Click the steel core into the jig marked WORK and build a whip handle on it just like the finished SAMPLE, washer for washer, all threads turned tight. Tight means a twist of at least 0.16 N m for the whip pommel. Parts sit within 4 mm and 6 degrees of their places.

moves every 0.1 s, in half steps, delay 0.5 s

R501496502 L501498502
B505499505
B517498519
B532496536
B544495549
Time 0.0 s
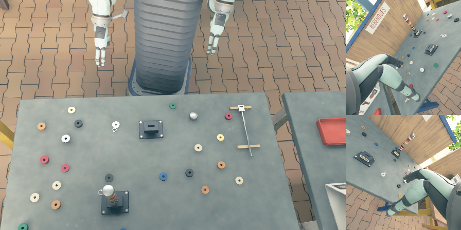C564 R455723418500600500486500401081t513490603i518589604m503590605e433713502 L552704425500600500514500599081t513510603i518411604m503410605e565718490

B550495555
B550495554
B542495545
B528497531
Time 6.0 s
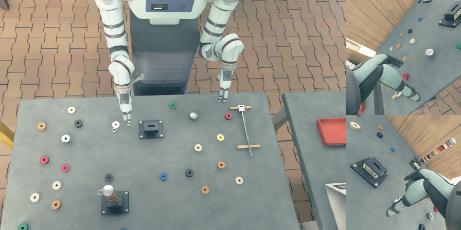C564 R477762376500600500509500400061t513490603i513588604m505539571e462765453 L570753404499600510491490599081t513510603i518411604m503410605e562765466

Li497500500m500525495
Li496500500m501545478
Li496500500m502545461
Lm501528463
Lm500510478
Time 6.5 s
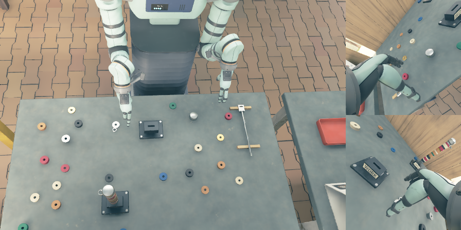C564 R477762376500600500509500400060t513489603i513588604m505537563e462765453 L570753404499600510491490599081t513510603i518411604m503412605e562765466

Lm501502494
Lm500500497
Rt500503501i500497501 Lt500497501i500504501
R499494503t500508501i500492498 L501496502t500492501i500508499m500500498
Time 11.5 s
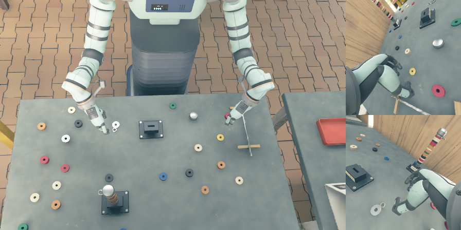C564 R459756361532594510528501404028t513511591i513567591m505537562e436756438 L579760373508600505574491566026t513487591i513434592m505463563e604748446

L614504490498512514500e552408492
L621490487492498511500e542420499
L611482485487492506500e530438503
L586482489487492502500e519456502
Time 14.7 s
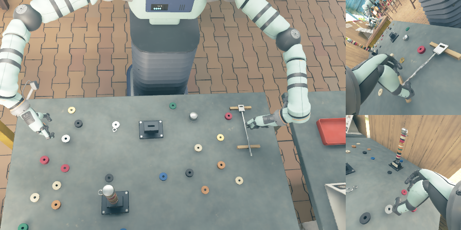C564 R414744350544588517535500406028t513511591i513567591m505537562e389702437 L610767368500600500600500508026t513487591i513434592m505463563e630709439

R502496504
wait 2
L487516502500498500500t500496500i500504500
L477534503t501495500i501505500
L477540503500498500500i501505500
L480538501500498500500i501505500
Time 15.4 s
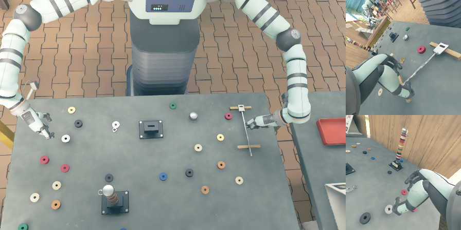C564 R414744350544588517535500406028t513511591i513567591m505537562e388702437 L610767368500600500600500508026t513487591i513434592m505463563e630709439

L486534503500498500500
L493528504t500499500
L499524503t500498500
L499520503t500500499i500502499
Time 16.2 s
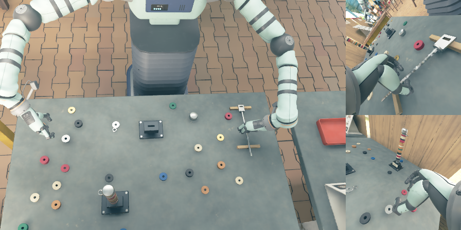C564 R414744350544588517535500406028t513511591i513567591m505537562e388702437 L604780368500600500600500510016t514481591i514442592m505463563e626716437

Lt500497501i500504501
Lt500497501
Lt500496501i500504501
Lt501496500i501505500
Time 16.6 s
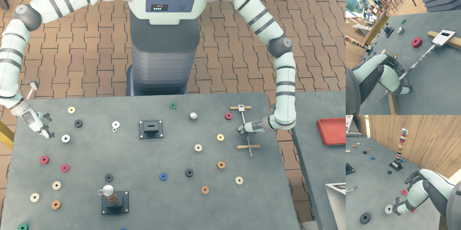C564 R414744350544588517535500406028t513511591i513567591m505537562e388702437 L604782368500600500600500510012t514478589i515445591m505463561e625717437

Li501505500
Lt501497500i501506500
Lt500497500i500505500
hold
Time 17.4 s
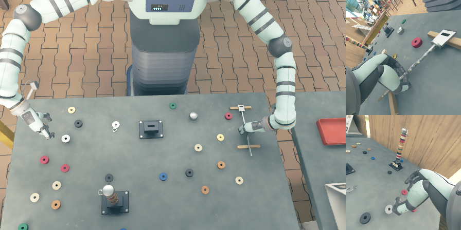C564 R414744350544588517535500406028t513511591i513567591m505537562e388702437 L604782368500600500600500510001t515472591i516454593m505463562e625717437

Li503515489m500500497
L501492502t502483491i503516489m500500497
L501476502
L499460503m500500497
L493448504t503483490
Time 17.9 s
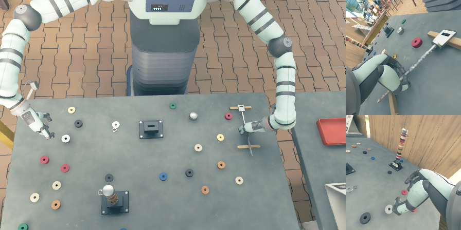C564 R414744350544588517535500406028t513511591i513567591m505537562e388702437 L604782368500600500600500510000t515470589i517456591m505463560e625717437

L486442503497500499500
L475446504488500499500m500500498
L464456504479500499500e524478522
L451460504475500499500
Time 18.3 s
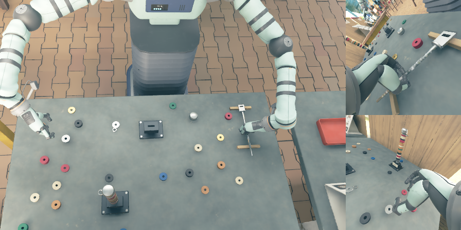C564 R414744350544588517535500406028t513511591i513567591m505537562e388702437 L604779368500600500600500510000t515470590i516456592m505463557e627715438

L442462504470500499500m500499498
L437462504468500498500
L436464505470500497500
L436464505470502499500
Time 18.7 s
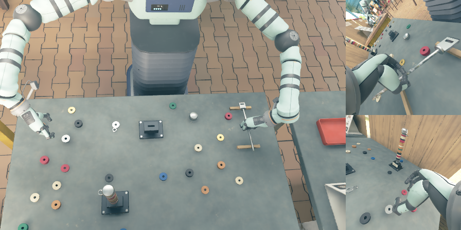C564 R414744350544588517535500406028t513511591i513567591m505537562e388702437 L600768368501600494600499510000t514470590i516457592m505463555e632710442

L437462504469502500500
L436464505469500500500
R502496504 L436464505470500497500
L436464505470502497500
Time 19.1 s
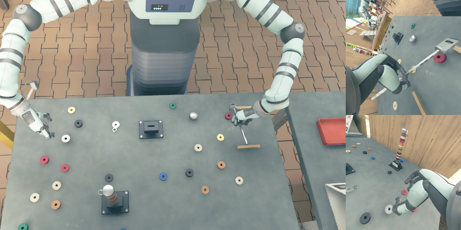C564 R414744350544588517535500406028t513511591i513567591m505537562e389702437 L585760368504595469599499510000t514470590i516457592m505462553e636707447

L436466505469502500500
L436468505468500498500
L436470505470500497500
L435472503470500497500
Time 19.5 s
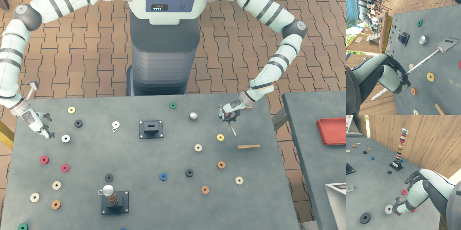C564 R414744350544588517535500406028t513511591i513567591m505537562e388702437 L573753368506587450599499510000t514470590i516457592m505462553e636707448

L435472503468500498500
L433474504468500498500
L433476504468500498500
L432478503468500498500
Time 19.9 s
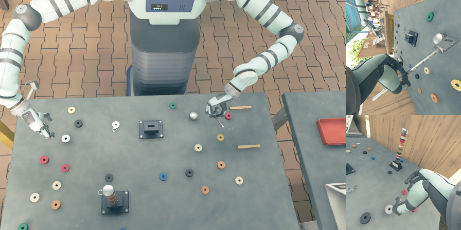C564 R414744350544588517535500406028t513511591i513567591m505537562e388702437 L556745367507571430600499510000t515470590i516457591m505462553e633713445

L432478503467500496500
L433480504469500495500
L433482504470500497500
L432484503468500498500
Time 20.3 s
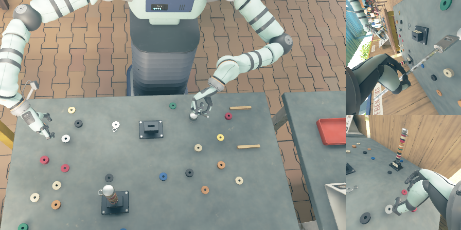C564 R414744350544588517535500406028t513511591i513567591m505537562e388702437 L543740367508555417600500510000t515470590i516457591m505462553e624725441

L432486503470502497500
L436494503474502497500
L443502502479500497500
L444508503486500498500
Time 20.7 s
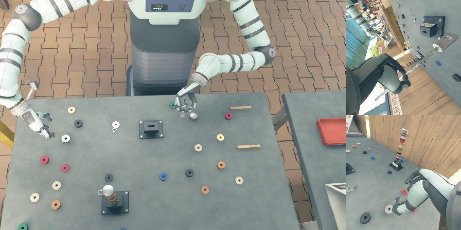C564 R414744350544588517535500406028t513511591i513567591m505537562e388702437 L528736366510534406599500510000t515470590i516457591m505462553e610737437

L445512503
L454514503
L465512502
L483506502
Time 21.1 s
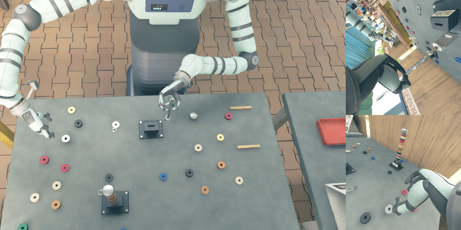C564 R414744350544588517535500406028t513511591i513567591m505537562e388702437 L513733366510513401600500510000t515470590i516457591m505462553e596745437

hold
hold
hold
hold
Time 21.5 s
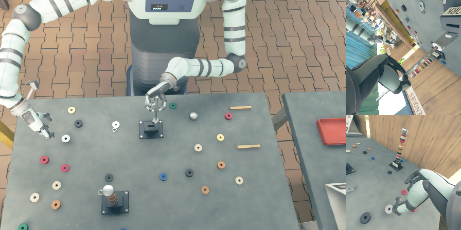C564 R414744350544588517535500406028t513511591i513567591m505537562e388702437 L502736366510509401599500510000t515470590i516457591m505462553e586748436

hold
L502504504498506501500
L500510504496510502500
L502508504497508504500
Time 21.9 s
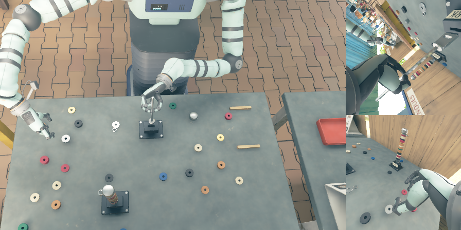C564 R414744350544588517535500406028t513511591i513567591m505537562e388702437 L501737366510509401600500510000t515470590i516457592m505462553e586748436

L502504504
L502504504
L501504502
L501504502
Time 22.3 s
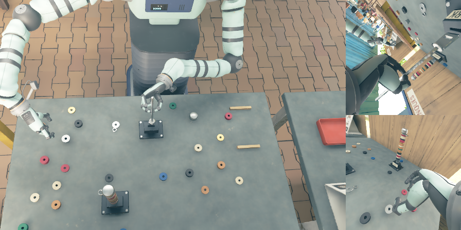C564 R414744350544588517535500406028t513511591i513567591m505537562e388702437 L500738366507508401600500507000t515470590i516457592m505462553e587748437

L502504504
L502504504
L501504502
hold
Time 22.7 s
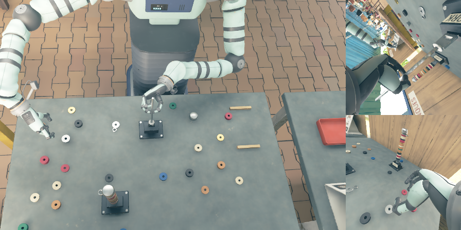C564 R414744350544588517535500406028t513511591i513567591m505537562e388702437 L500740366504507400600501505000t515470590i516457592m505462553e588749438

hold
hold
hold
L504496503
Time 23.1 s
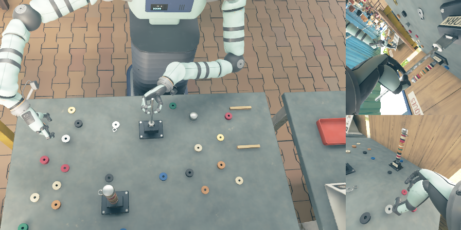C564 R414744350544588517535500406028t513511591i513567591m505537562e388702437 L500741366504507400600501504000t515470590i516457592m505462553e588750438

hold
L504496503
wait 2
L502504504
L502512504
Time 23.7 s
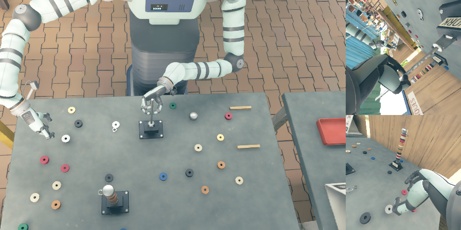C564 R414744350544588517535500406028t513511591i513567591m505537562e388702437 L500742366504507400600501504000t515470590i516457592m505462553e588750439

L501514502
L501512502
L501514502
L502516504
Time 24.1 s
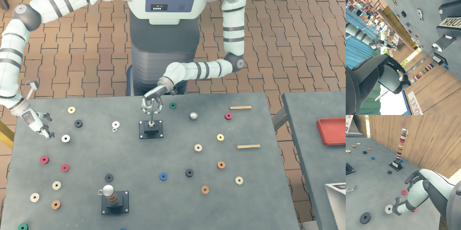C564 R414744350544588517535500406028t513511591i513567591m505537562e388702437 L501742366504507400600501505000t515470590i516457592m505462553e588750439

L504514503
L503514501
L503520501
L503524501
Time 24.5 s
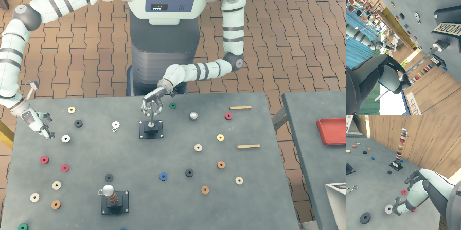C564 R414744350544588517535500406028t513511591i513567591m505537562e388702437 L500746366504507400600501504000t515470590i516457592m505462553e588751441

Li504516487
hold
L502510499501500497500
hold
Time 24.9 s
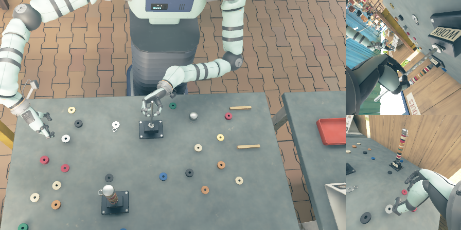C564 R414744351544588516535500406028t513511591i513567591m505537562e389702437 L501749366504507400600502504000t512470590i516457592m505462553e587752442

hold
L502504499t506485490i504515488
L502500499t505487492i503513490
L502496499t505489494i503511492
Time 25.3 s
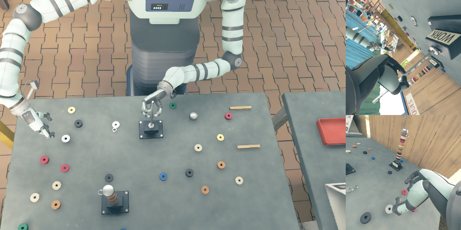C564 R414744351544588517535500406028t513511591i513567591m505537562e389702437 L501750366504507400600501504000t511470590i516457592m505462553e587753442

L503492501t504490495i502510493
L503492501t504491496i502509494
L502490499t503492496i502508495
L503488501e502492490
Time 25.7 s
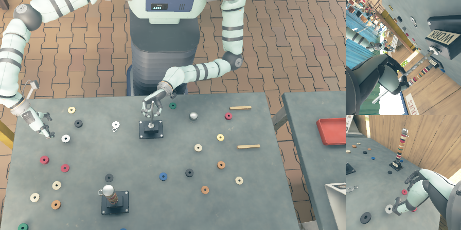C564 R414744351544588517535500406028t513511591i513567591m505537562e389702437 L500750366504508400600501504000t511470590i516457591m505462553e587753442

L503488501t501492497e502492490
Lt501493497i502507496
L503490501t500493497
hold
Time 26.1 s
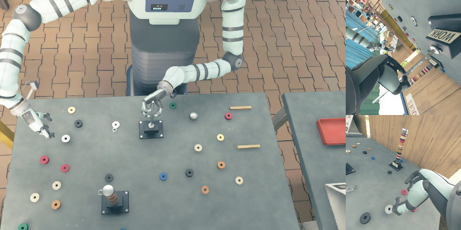C564 R414744350544588517535500406028t513511591i513567591m505537562e388702437 L501749366504508400600501504000t514471590i516457591m505462553e587752442

hold
L502494499t499495498i501505497
L502496499t500498499i501502499
Lt500501500i500499500
Lt500501500i500499500
Lt500502500i500498500
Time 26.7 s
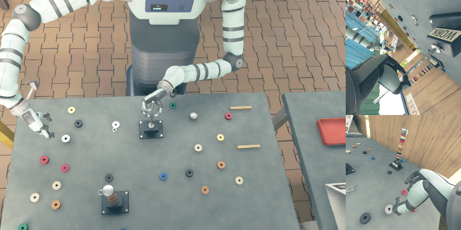C564 R414744350544588517535500406028t513511591i513567591m505537562e388702437 L500748366504508400600500504000t515471590i516457591m505462553e588752441

L502496504t500502500i500498500
L502494521t500506501i499493500m500500501
L503490538501500502500t499511501i498485499m500501505
L510488538507496505500t498514501i497482500m500502506
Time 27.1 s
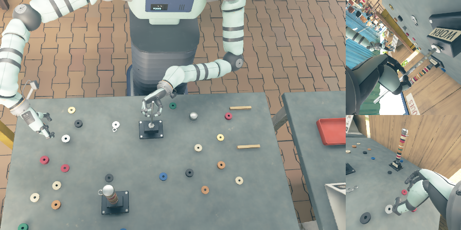C564 R414744350544588517535500406028t513511591i513567591m505537562e388702437 L500748366504507400600501504001t515472590i516455592m505462553e588752441

L517486525514492511500t498512502i497484500m500501506
L525482514520490517500t498507500m500500505
L531482509525488519500t499502499
L535482507528488520500t500500499i500498500m500500503
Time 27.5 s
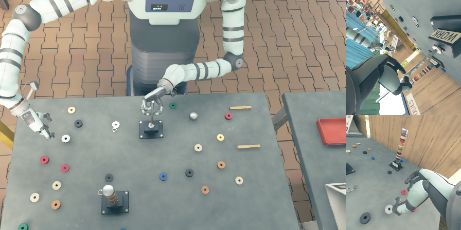C564 R414744350544588517535500406028t513511591i513567591m505537562e388702437 L501747371505509400600501505014t515480591i515445591m505463555e589753443

L535482507526488521500
L536484505526488521500m500500501
L536488500528486520500
L535492498528486520500
